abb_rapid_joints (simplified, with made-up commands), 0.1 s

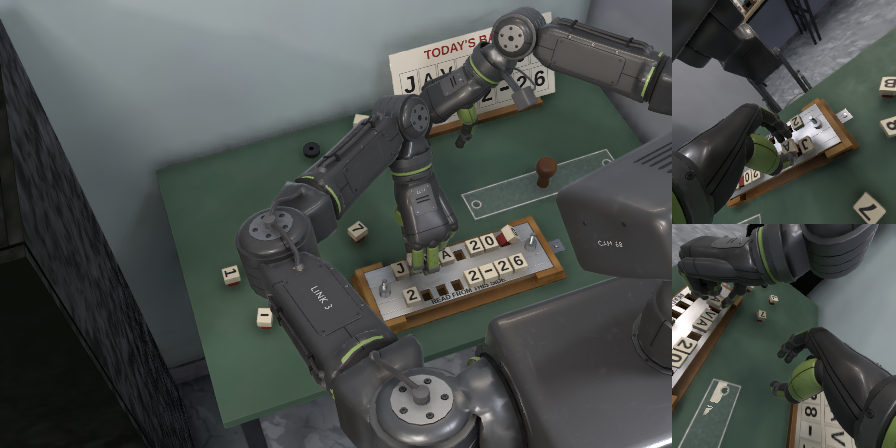R joints 77 21 -79 62 102 -62 -47, 578 -41 116, 0 -1 -100, 16 99 -1, 38, tips 15 20 125, 24 73 125, 6 73 126, -10 40 66, -21 39 60. L joints 74 15 -87 69 106 -104 -123, 424 67 68, 1 -1 -100, 100 1 1, 20, tips 15 -29 125, 23 -64 125, 7 -65 125, -10 -43 56, -22 -41 51. Torso joints 433. Base. Camera -216 355 1130, 57 -15 -81, -32 -95 -5
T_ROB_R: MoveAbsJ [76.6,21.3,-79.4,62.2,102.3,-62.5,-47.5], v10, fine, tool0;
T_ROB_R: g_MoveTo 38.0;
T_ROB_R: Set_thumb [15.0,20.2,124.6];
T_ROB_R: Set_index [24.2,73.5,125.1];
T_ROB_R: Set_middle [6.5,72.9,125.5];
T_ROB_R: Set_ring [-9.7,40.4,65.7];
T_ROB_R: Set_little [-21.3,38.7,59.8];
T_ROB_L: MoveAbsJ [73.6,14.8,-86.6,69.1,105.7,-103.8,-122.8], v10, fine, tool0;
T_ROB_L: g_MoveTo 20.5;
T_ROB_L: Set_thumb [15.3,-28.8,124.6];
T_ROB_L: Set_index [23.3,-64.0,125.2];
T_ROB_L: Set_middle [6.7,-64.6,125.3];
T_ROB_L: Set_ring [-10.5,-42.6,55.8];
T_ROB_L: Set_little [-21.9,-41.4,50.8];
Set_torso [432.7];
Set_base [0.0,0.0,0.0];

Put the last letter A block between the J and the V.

T_ROB_R: g_MoveTo 37.7;
T_ROB_R: Set_thumb [15.0,20.1,124.6];
T_ROB_R: Set_middle [6.5,73.0,125.5];
T_ROB_R: Set_ring [-9.8,40.6,64.9];
T_ROB_R: Set_little [-21.1,38.6,59.9];
T_ROB_L: MoveAbsJ [73.5,14.4,-86.7,68.0,105.4,-103.9,-123.6], v50, fine, tool0;
T_ROB_L: g_MoveTo 5.7;
T_ROB_L: Set_thumb [16.0,-39.9,121.5];
T_ROB_L: Set_index [22.5,-58.3,123.5];
T_ROB_L: Set_middle [6.4,-58.9,123.5];
T_ROB_L: Set_ring [-10.2,-42.5,55.8];
T_ROB_L: Set_little [-21.4,-41.4,50.8];
